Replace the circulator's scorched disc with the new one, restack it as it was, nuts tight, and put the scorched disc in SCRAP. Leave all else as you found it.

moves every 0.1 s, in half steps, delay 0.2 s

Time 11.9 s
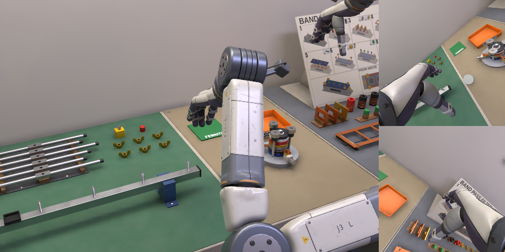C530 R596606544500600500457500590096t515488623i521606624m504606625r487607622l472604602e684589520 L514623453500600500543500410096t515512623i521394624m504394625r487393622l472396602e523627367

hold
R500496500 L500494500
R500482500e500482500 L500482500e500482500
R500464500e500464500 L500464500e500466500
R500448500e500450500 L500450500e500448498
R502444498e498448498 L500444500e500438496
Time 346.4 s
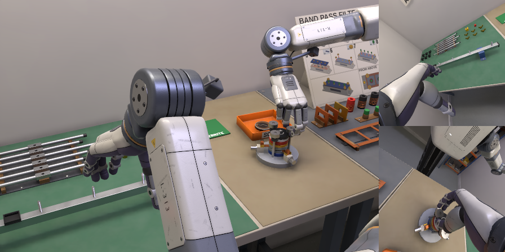C530 R563643492500600500527500404028t513525624i525567625m507568625r491540561l479539555e632582520 L476606385500600500572500430096t515512623i521394624m504394625r487393622l472396602e514609307

Rr500500502
R500500500500492500500r500500502l500500502
hold
Rr500500501
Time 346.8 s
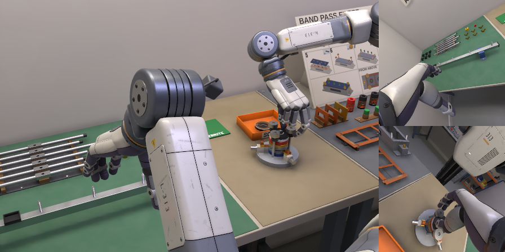C530 R563643492500600500563499423029t514525624i524569625m507569625r490540565l479539558e623583517 L475606384500600500572500430096t515512623i521394624m504394625r487393622l472396602e514610307

Rt501503500i500496500m500495500l500501501
hold
R500500500502502500500t500503500i500496500m500495500
R502500500t500503500i500495500m500495500
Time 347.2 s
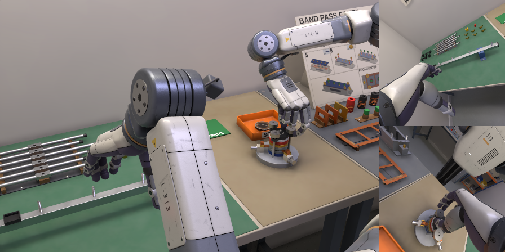C530 R563643492500600499563499423026t515526624i524567625m507566625r490540566l479539559e623583516 L476606385500600500572500430096t515512623i521394624m504394625r487393622l472396602e514610307

R502500500500502500500m500495500
R500500500500504500500t500503500i500495500m499500500
R500500500500506500500i499498500m500498499
R500500500500512500500t501513497i499494498m500494497r500500498l500500498
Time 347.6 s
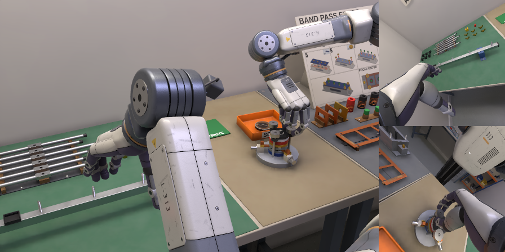C530 R564643492500600500562500422019t515528624i524563625m507562626r490540566l479539560e623582517 L476606385500600500572500430096t515512623i521394624m504394625r487393622l472396602e514610307

R500500500500526500500t502517495i498492497m500491496r500500497l501500497
R500500500500550500500e535492514
R500500500500570500500t503518495i498491497m499491497r500500497l501501497
R502500500500576500500t504518494m499490496r500500497
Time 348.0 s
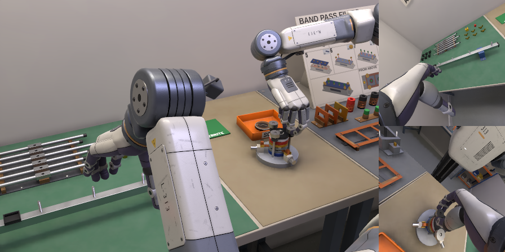C530 R564643492500600500551500414016t514530624i524562625m507561625r490540564l479539557e625582517 L476606385500600500572500430096t515512623i521394624m504394625r487393622l472396602e514610307

R502500500498574502500t507521493i498490497m499489496l500500498
R500500500500574502500t510523492i498490497m499487495r500500497l500500498
R500500500500574500500t512525491m499486494l500500498
R500500500500550500500i498490496r499500497l500501498
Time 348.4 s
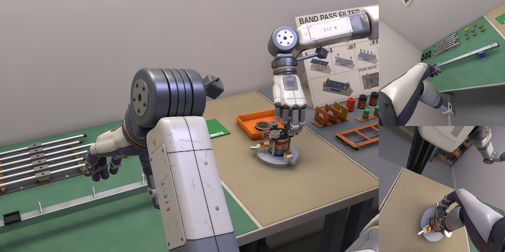C530 R564643492500600500502500400015t508531623i524560625m506562625r491540561l479540555e636581521 L476606385500600500572500430096t515512623i521394624m504394625r487393622l472396602e514610307

Rt513524491i498489496r499501498l500501498
hold
hold
R500498500t506512497i498495498m500493497
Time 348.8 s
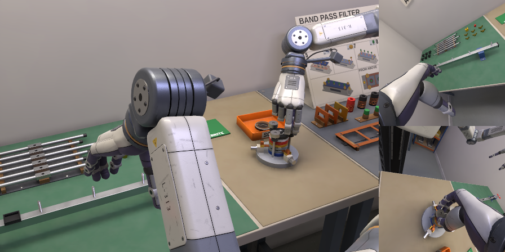C530 R564643492500600500474500403014t511531623i524559625m505561625r490541558l479541552e645580523 L476606385500600500572500430096t515512623i521394624m504394625r487393622l472396602e514610307

Rt499500500i499500500m500500501r500499500l500500501
Rt499498500i500502500m500502500
R498498500t500496500i500504500m500504500
Rt502495500i500507500m500506499r500500502l500500501
Rt504495500i499508500m500506499r500500502l501499504
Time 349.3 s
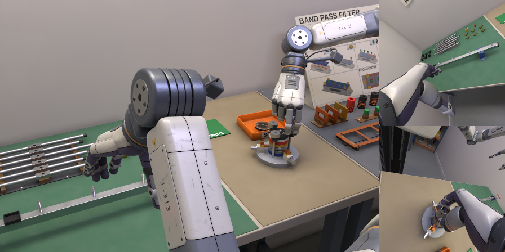C530 R564643492500600500475500403017t510529624i525561625m506563626r490540558l478541552e645580523 L476606385500600500572500430096t515512623i521394624m504394625r487393622l472396602e514610307

Rt504498500r500501505l500499503
R500490500t503491500i499511500m501510500r500500504l500500503
R502474500t501485500i500515500m501515500r500499503l500500502
R504452496r500499503
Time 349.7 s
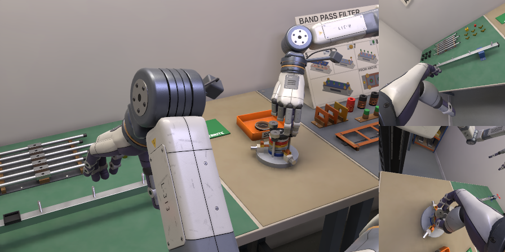C530 R564643492500600500474500403030t513524624i524569625m506569625r490540560l478540555e645580523 L476606385500600500572500430096t515512623i521394624m504394625r487393622l472396602e514610307

R506434490i500508500m500508500r500500502l500500502
R511420485t501497500r500500502e516458491
R515410481l500500501
R517416479r500500501
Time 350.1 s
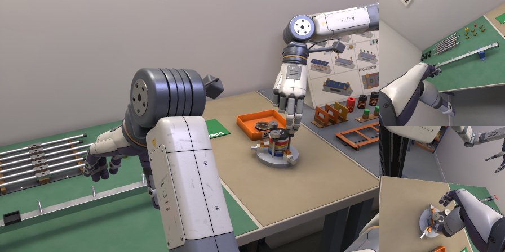C530 R564634491500600500474500403058t514510624i524583625m506583625r490539564l478540558e647576522 L476606385500600500572500430096t515512623i521394624m504394625r487393622l472396602e514610307

R513434483t500500501l501499501
R508458490
hold
R500496500
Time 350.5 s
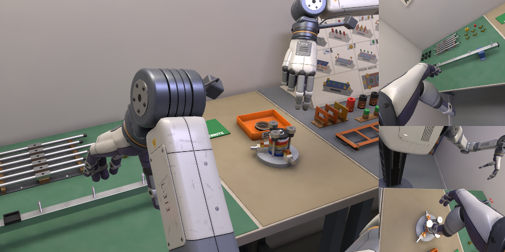C530 R567618487500600500474500403060t515509624i524584625m506584625r490540566l478540559e650568520 L476606384500600500572500430096t515512623i521394624m504394625r487393622l472396602e514610307

hold
hold
hold
hold
